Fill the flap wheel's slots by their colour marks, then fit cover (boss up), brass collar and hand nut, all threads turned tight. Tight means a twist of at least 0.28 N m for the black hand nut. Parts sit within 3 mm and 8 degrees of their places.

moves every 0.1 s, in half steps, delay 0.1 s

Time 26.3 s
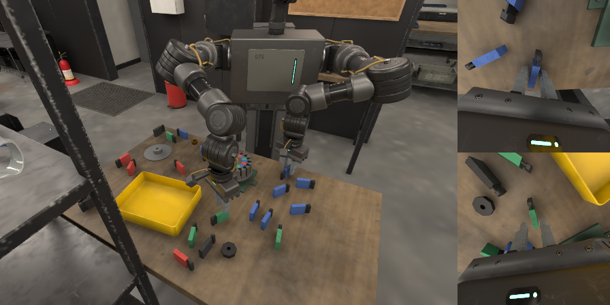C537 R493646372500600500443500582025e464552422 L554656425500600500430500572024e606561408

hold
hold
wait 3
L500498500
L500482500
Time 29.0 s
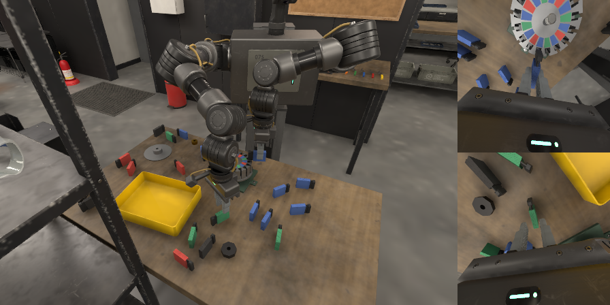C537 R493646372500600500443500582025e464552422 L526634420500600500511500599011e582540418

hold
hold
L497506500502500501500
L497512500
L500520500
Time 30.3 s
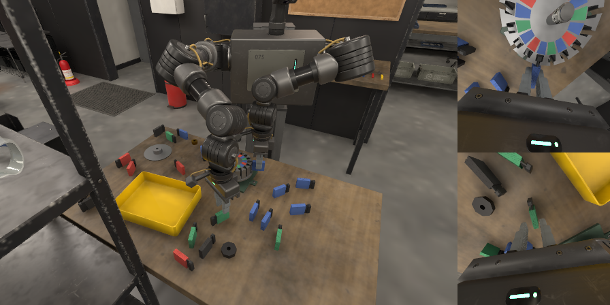C537 R493647372500600500443500582025e464553422 L525646420500600500511500599011e580549416

R499544502
R500536500 L500500500
R500526500498500499475 L502494501
R500512500 L502478501
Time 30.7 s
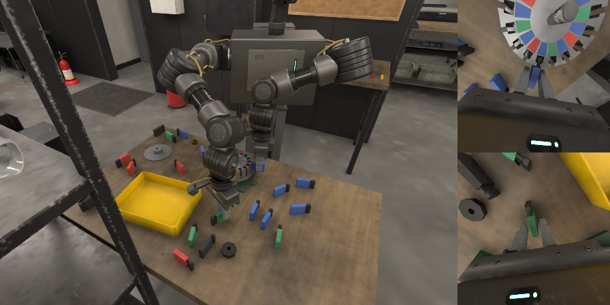C537 R493655373500600500442500582025e464558421 L525647420500600500511500599019e580550416

L502460501
R502500501 L510434498
L525416492500498500506
L547410486500496500500
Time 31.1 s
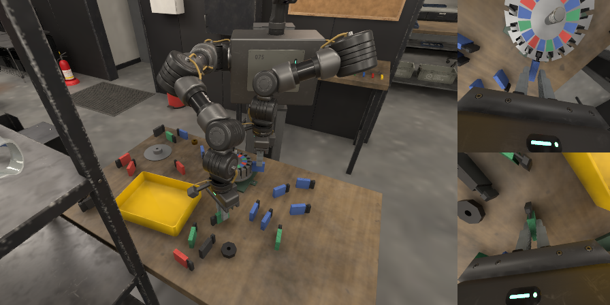C537 R493656373500600499442501582011e463559421 L526639420500600500511500599019e582544416

R500498500 L565418480500494500500
R500482500 L579430471500494500500
R502460501 L586446464500494500500
R505430507500502500500 L586476451500494500500e581480501
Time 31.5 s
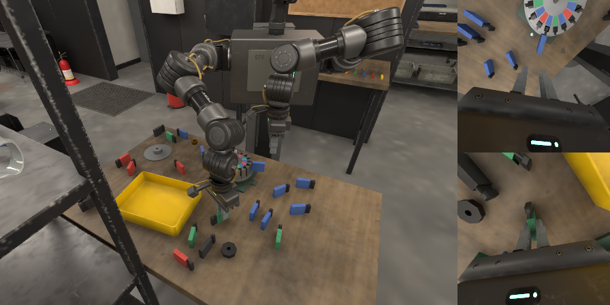C537 R493655373500600499442501582011e463559421 L537623416499600500507500600025e596533418

R510410516500504500500 L578506437501494498500
R519400531502508501500 L559540427501494498500
R528404545502512501500 L543564424500494500500
R539416560502514501500 L536572424498494499500
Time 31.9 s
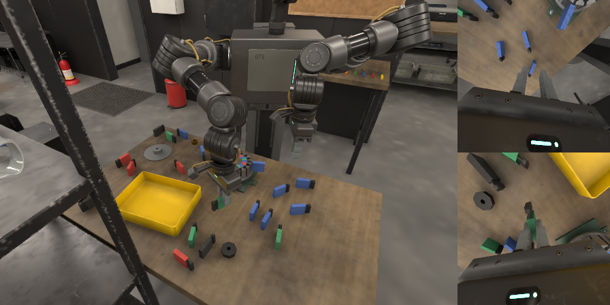C537 R495639376500600499445501583011e461548424 L553622404499600500503500600025e610533417

R548434572500514500500e491448521 L541566423498494499500
R559472580501514498500e498472512 L554554423
R562508586501514498500 L567542423499494502500
R564536587503514500500 L575528422499494502500
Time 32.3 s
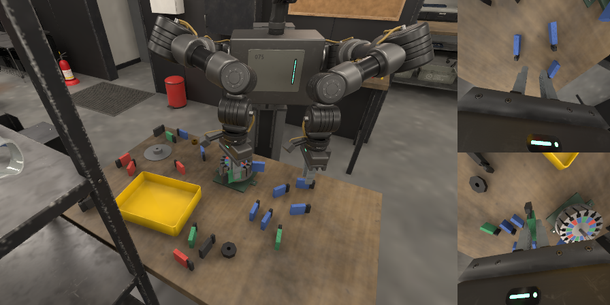C537 R504626389500600499453501588011e459538428 L561636389500600500499500600025e613542413

R559542586502514501500 L580520426500494500500
R554534592500514500500 L579510433498496499500
R548522600501514498500 L576502440498494499500
R541508602501514498500e522500495 L559498455
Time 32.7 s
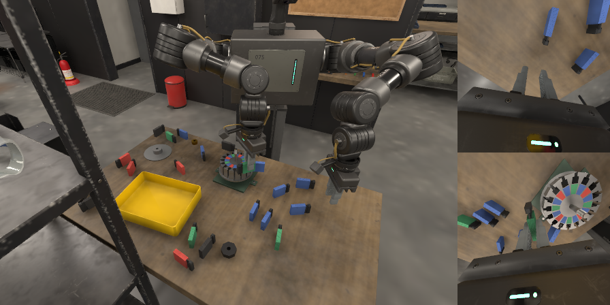C537 R516634407499600499462500592011e462542425 L577640374500600501496499600025e620547412

R536502596501514498500 L542498467
R527496575500510500500 L521500483
R517496552502506501500 L508500493
R509496527
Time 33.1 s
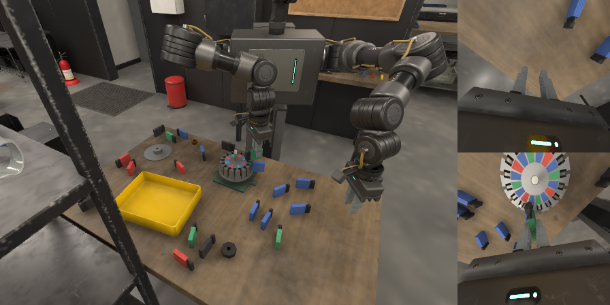C537 R523634425500600499470501595011e467542424 L587640366500600500494500600025e623548412

hold
hold
hold
R500506500501502498500
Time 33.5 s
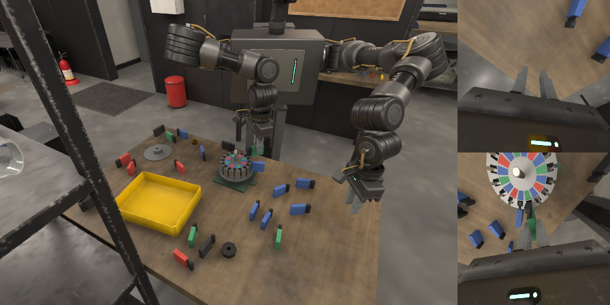C537 R525634429499600500471500596011e469541424 L587640366500600500494500600025e623548412

R502514501
R500520500
R500524500
R500530500
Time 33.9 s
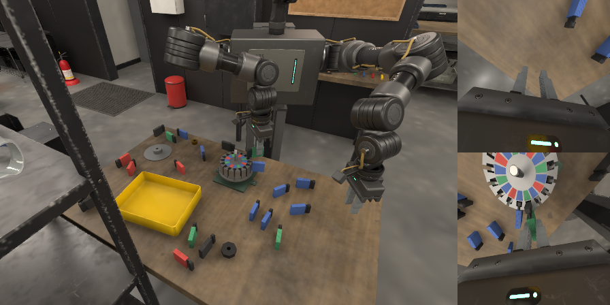C537 R525636429500600500472500596011e469544424 L587640366500600500494500600025e623548412

R500536500
R500536500
R500532500
R500524500
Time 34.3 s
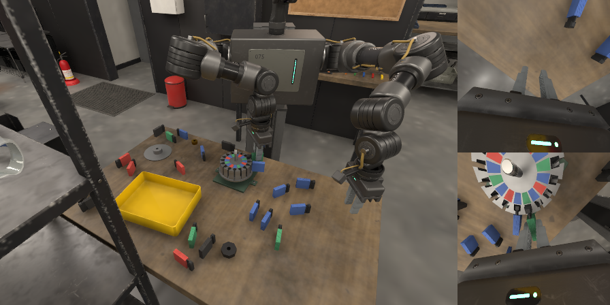C537 R525643429500600500472500596011e470549422 L587640366500600500494500600025e623548412

R500514500500500500510
R500506500500500500508
R500502500
hold
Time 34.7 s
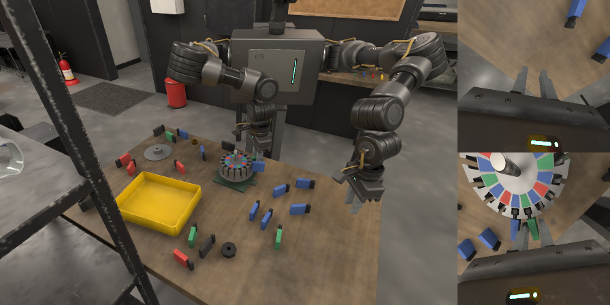C537 R525646428500600500472500596021e470552421 L587640366500600500494500600025e623548412

hold
hold
R499494502
R499480502
R501464498e500464510
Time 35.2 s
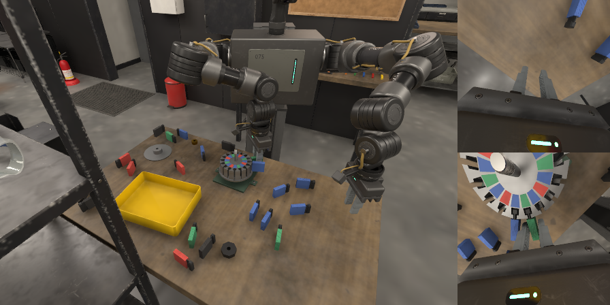C537 R525646429500600500472500596019e470552421 L587640366500600500494500600025e623548412

R509442492500498500500
R516424480500494500506
R528422458500492500500
R533438442500492500500
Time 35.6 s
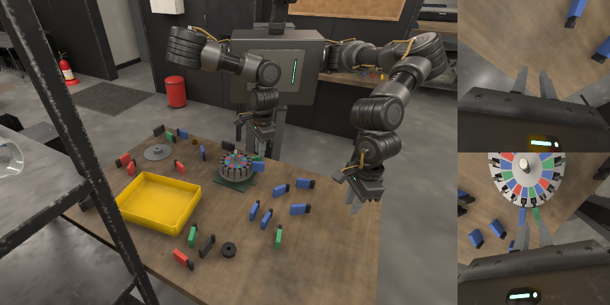C537 R527633426500600500470500595025e470543424 L587640366500600500494500600025e623548412

R522480428500492500500
R507524418500490500500
R503558420500490500500
R512570428498490499500
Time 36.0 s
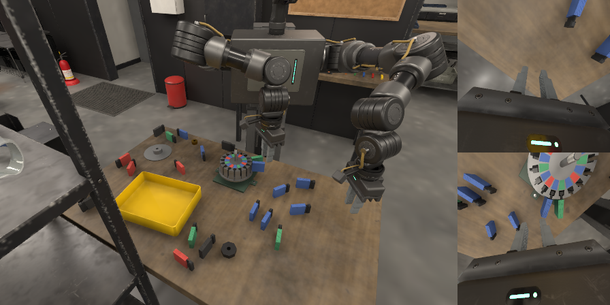C537 R531632411500600501464499593025e474540424 L587640366500600500494500600025e623548412

R535564441497490500500
R552552454497492500500e567538490
R555534470497494500500e567520497
R541522481498496499500e547514499
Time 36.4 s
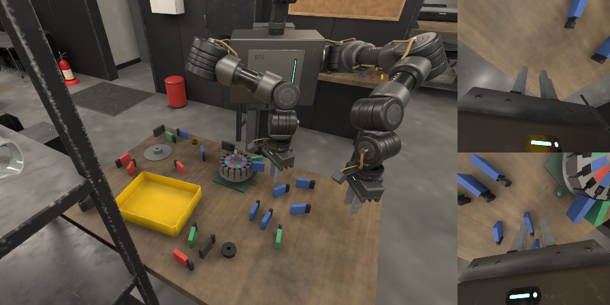C537 R538643400500600500458500591025e483550421 L587640366500600500494500600025e623548412

R520510491e526508500
R505504497e508506499
hold
hold
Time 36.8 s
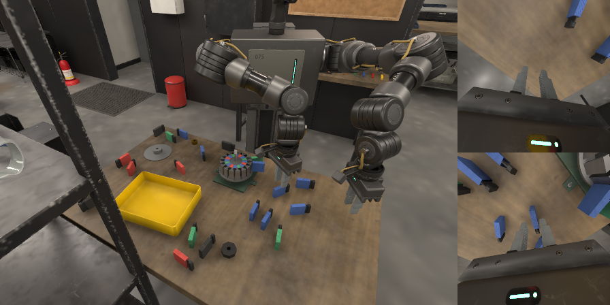C537 R542645398500600500457500590025e490551421 L586640366500600500494500600025e623548412

hold
R499516502500498500500
R497532500
R496546502
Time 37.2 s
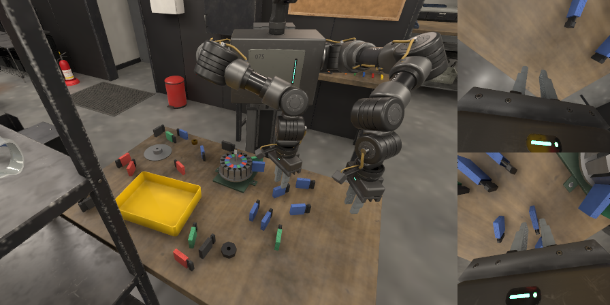C537 R542647398500600500456500590025e490552421 L587640366500600500494500600025e623548412

R499546502
R500536500
R500524500
R500512500
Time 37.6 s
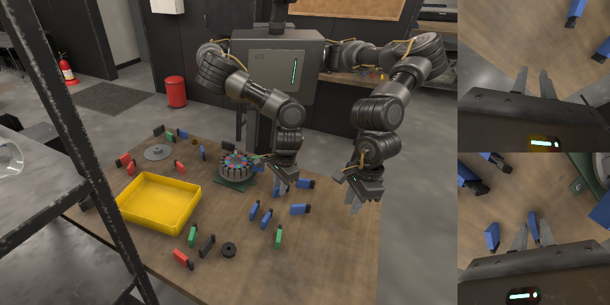C537 R541655398500600500456500590025e490558420 L587640366500600500494500600025e623548412

hold
hold
R500500500500500500475
hold
hold
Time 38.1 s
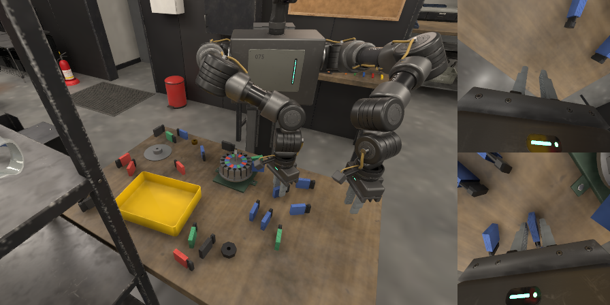C537 R541656398500600500456500590023e490559420 L587640366500600500494500600025e623548412

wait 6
R500502500
R500498500
R499482502
R499460502
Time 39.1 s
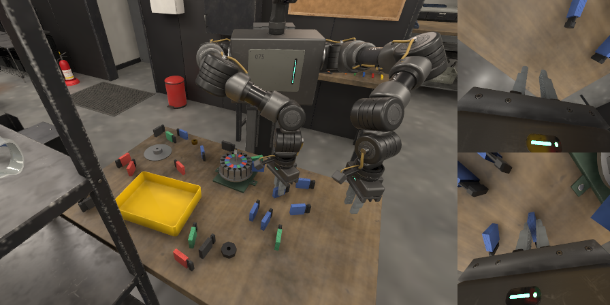C537 R541656398500600500456500590011e490560420 L587640366500600500494500600025e623548412

R493430502
R487410507500496500500
R468404515500492500500e461424517
R447410524502490501500
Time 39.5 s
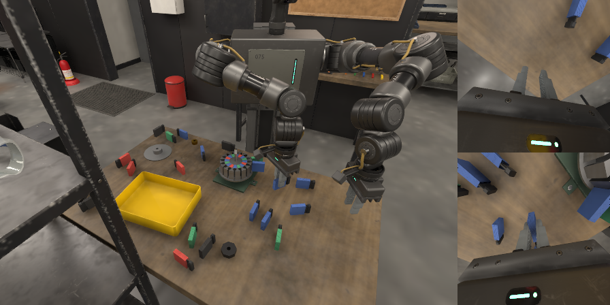C537 R540644398500600500456501590011e487551421 L587640366500600500494500600025e623548412

R422430527502490501500
R405454526502490501500
R395490519500488500500
R392518511500488500500
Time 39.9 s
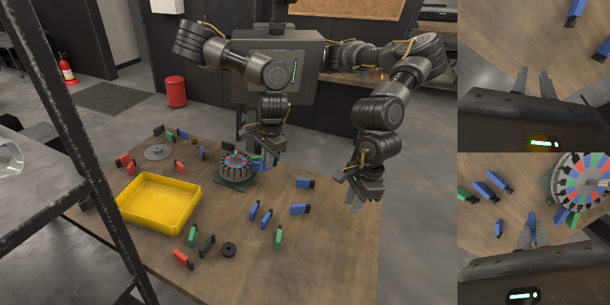C537 R526630403500600499449500586011e472539425 L587640366500600500494500600025e623548412

R391534505502488501500e406514515
R393534506502488501500e410512520
R396520514500490500500e411506528
R404504521500490500500e414500534
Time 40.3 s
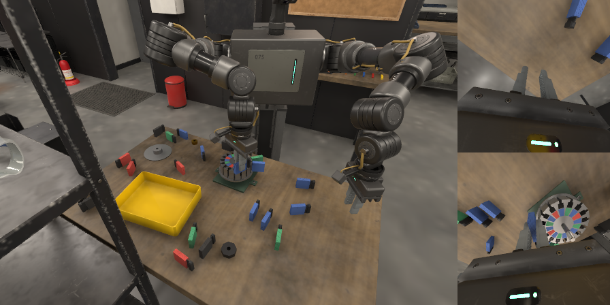C537 R505634405500600500442500582011e453541428 L587640366500600500494500600025e623548412

R424492521500492500500e433494533
R449490518500494500500
R474492510
hold
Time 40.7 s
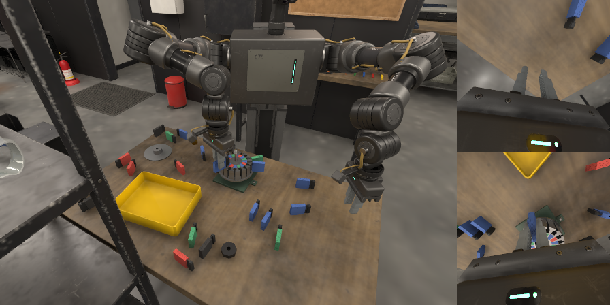C537 R489634409500600500438501578011e439540435 L586640367500600500494500600025e623548412

hold
hold
hold
R502506501 L485502506
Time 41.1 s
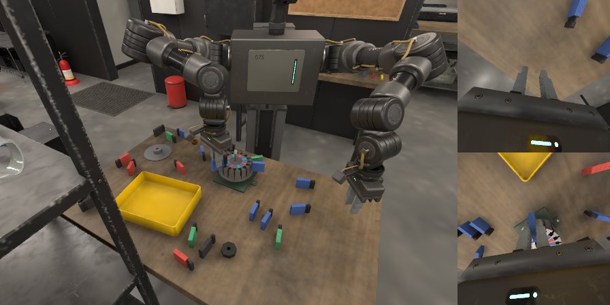C537 R488634409500600500437500578011e437540435 L587640366500600500494500600025e623548412

R503512500 L467504512
R501520498 L444508519
R498524499 L424510524
R499532502 L409514530
